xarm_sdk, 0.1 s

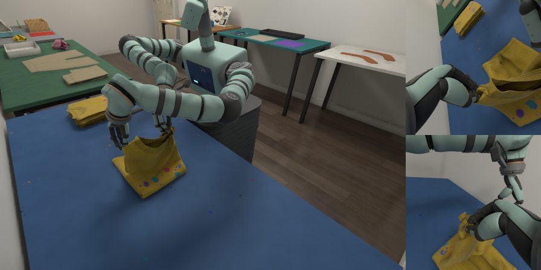R 478 254 176, 0 47 -88, 93 34 17, 0, tips 14 39 102, 19 49 106, 4 45 105. L 628 244 174, 0 18 -98, -20 96 18, 0, tips 11 -37 102, 17 -45 105, 3 -45 104. Base. Camera 780 802 582, -52 -63 -57, -77 64 0
right.set_servo_cartesian([478.0, 253.5, 176.3, 168.8, -25.8, 114.9])
right.set_gripper_position(0)
right.move_thumb(13.9, 38.5, 102.3)
right.move_index(19.0, 48.8, 105.6)
right.move_middle(3.8, 45.2, 104.6)
left.set_servo_cartesian([628.4, 244.2, 174.0, 169.9, 2.3, -168.6])
left.set_gripper_position(0)
left.move_thumb(11.0, -36.9, 102.1)
left.move_index(17.1, -45.3, 104.8)
left.move_middle(2.8, -44.6, 104.2)
base.move(0.0, 0.0, 0.0)

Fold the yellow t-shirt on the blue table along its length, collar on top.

right.set_servo_cartesian([478.0, 249.5, 177.4, 168.7, -26.0, 114.9])
right.move_thumb(16.1, 61.7, 89.1)
right.move_index(16.8, 28.6, 96.1)
right.move_middle(4.2, 36.1, 99.5)
left.set_servo_cartesian([628.4, 240.3, 175.0, 169.6, 2.4, -168.6])
left.move_thumb(15.9, -60.3, 89.2)
left.move_index(16.5, -27.0, 95.4)
left.move_middle(4.4, -36.7, 99.9)
base.move(0.0, 13.5, 0.0)
